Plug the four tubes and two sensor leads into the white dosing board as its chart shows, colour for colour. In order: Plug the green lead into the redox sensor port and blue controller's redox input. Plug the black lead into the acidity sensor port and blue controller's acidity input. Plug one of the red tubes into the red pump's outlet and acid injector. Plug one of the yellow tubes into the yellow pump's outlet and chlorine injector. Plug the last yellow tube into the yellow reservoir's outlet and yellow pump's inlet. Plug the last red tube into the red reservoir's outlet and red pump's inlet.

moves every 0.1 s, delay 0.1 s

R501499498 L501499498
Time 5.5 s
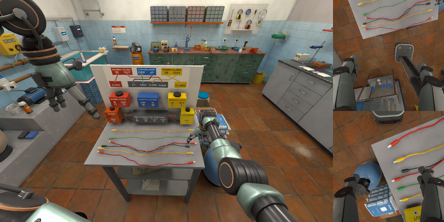C538 R552659367500600500405500531126t500425646i512574647m488574647e552588287 L428556324500600500595500469126t500575645i512426647m488426647e380506261 E518539

hold
L502501500
L504503502500500498500
L506506503500501497500
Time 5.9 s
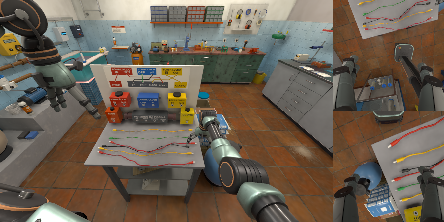C538 R552659367500600500405500531126t500425646i512574647m488574647e553588288 L429557325500600500595500469126t500575645i512426647m488426647e380506261 E518539

L508508505500501496500
L510511507500501494500
L513514509500501492500
L515517511500500491500
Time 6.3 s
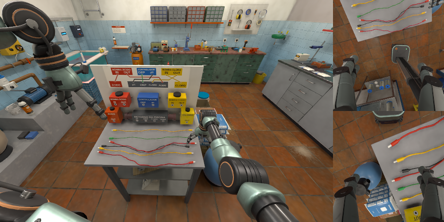C538 R552659367500600500405500531126t500425646i512574647m488574647e553588288 L432561328508600499594492468126t500575645i512426647m488426647e379508264 E518539

L517519512500500491500
L519521512500500489500
L522524513500500487500
L523526514500499486500
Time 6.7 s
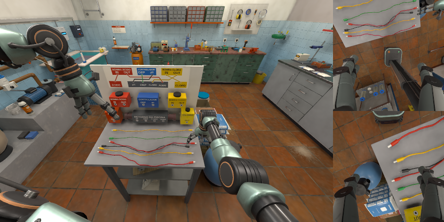C538 R552659367500600500405500531126t500425646i512574647m488574647e552588288 L440570334523597499592478468126t500575645i512426647m488426647e377514271 E518539

L523527514499497486500
R500498497 L525529513499496484500
L527530512499495483500
L527529512498493482500
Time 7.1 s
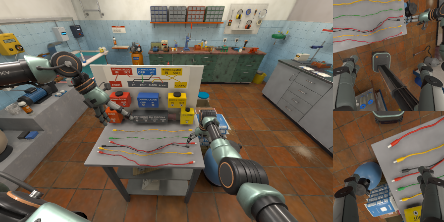C538 R552659367500600500405500531126t500425646i512574647m488574647e552588287 L449581340541591498587460471126t500575645i512426647m488426647e375524279 E518539

L527527512497490480500
L526525511496487479500
L525523512495485478500
L522521513494483477500e498536503
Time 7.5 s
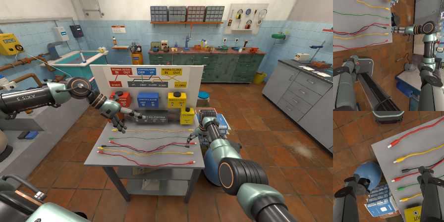C538 R552659366500600500405500531126t500425646i512574647m488574647e552588287 L463594346568573503573433488126t500575645i512426647m488426647e372540284 E518539

L519521514492480477500e497539498
L514521515491477477500e497544494
L507523516490475478500e498545490
L500527517488473479500e499546483
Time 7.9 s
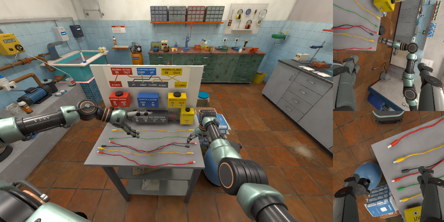C538 R552659366500600500405500531126t500425646i512574647m488574647e552589287 L470604354586547519545412516126t500575645i512426647m488426647e370557283 E518539

L492532516487471480500e501546480
L483538515486468481500e502545474
L475544511485467483500e504541469
L468551505483465485500e506539465
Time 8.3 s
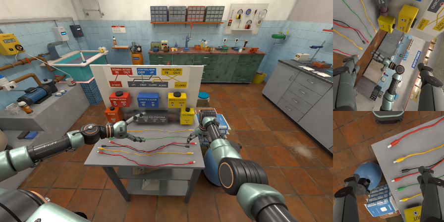C538 R552659366500600500405500531126t500425646i512574647m488574647e552588287 L466618362582529549505411545126t500575645i512426647m488426647e371576274 E518539

L460559498481463487500
L454562489479462487500
L450563482475458484500
L455553481472457477500
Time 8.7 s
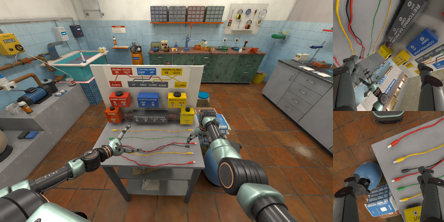C538 R552659366500600500405500531126t500425646i512574647m488574647e552588287 L450641363557532576463427558126t500575645i512426647m488426647e374593258 E518539

R501499498 L468539485472460470500
L484523492475466466500
L497512498478471465500
L505507500479474464500
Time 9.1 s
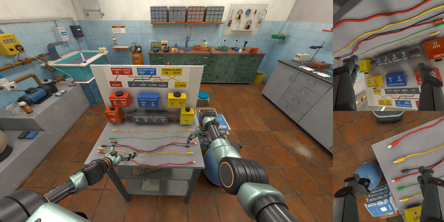C538 R552659367500600500405500531126t500425646i512574647m488574647e553588288 L435660358526549583409483538126t500575645i512426647m488426647e380601247 E518539

L511503500480476466500
L516501498480478466500
L520498497480480465500
L523495497480482467500
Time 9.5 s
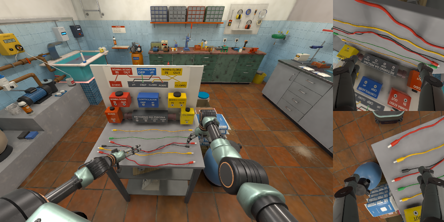C538 R552659367500600500405500531126t500425646i512574647m488574647e553588288 L440662358526560575408539501126t500575645i512426647m488426647e383606248 E518539

L526493496479484468500
L530491495478484468500
L531491495476484469500
L528494497475483474500
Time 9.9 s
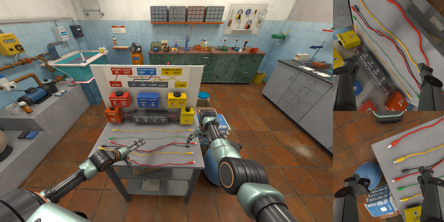C538 R552659367500600500405500531126t500425646i512574647m488574647e553588288 L452660356539567564439570464126t500575645i512426647m488426647e386609252 E518539

L519502501478485485500
L506510505483489498500
L498515507487492506500
L495516506489493510500
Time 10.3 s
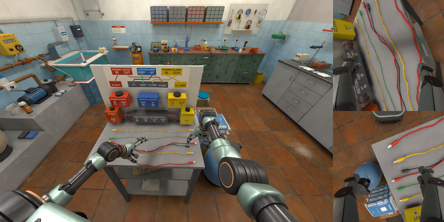C538 R552659367500600500405500531126t500425646i512574647m488574647e552588288 L458662357541575552461566435126t500575645i512426647m488426647e395617257 E518539

L494515505490494511500
L495512503490494511500
L497510500489494511500
L500507498489494510500
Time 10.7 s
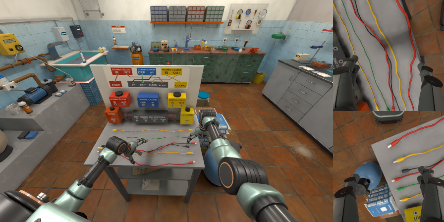C538 R552659367500600500405500531126t500425646i512574647m488574647e552588288 L455669359523589541460546421126t500575645i512426647m488426647e408624262 E518539

L502505497490494509500
L504503496490495508500
L505501495490495507500
L506499494490496506500
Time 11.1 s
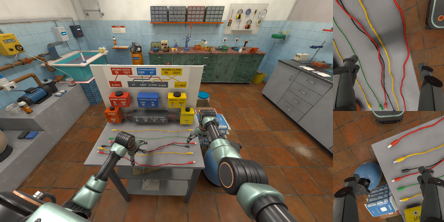C538 R551659367500600500405500531126t500425646i512574647m488574647e552588287 L455672358509596527462529412126t500575645i512426647m488426647e421629267 E518539

L507497493491496505500
L507496493492497505500
L508495493492497505500
L508495493493497504500
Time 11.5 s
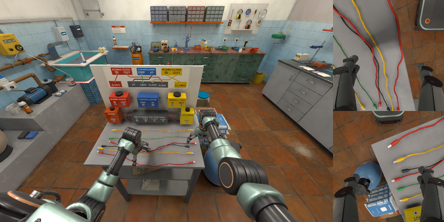C538 R551659366500600500405500531126t500425646i512574647m488574647e552588287 L458671355500599515465514407126t500575645i512426647m488426647e431630272 E518539

L507495494494497503500
L506495494495498503500
L505495495496499502500
L504495496496499502500
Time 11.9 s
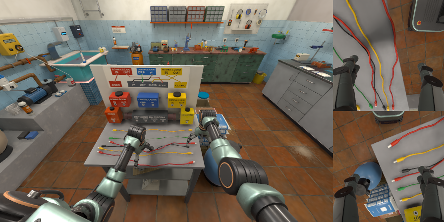C538 R551659366500600500405500531126t500425646i512574647m488574647e552588287 L460670353495600506468504405126t500575645i512426647m488426647e438630275 E518539

L504496496497499502500
L503497497
hold
hold
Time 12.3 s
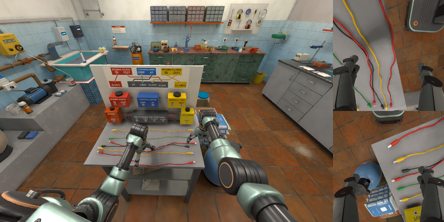C538 R551659366500600500405500531126t500425646i512574647m488574647e552588287 L461669352493600503469500405126t500575645i512426647m488426647e441630277 E518539

hold
hold
hold
L501498498
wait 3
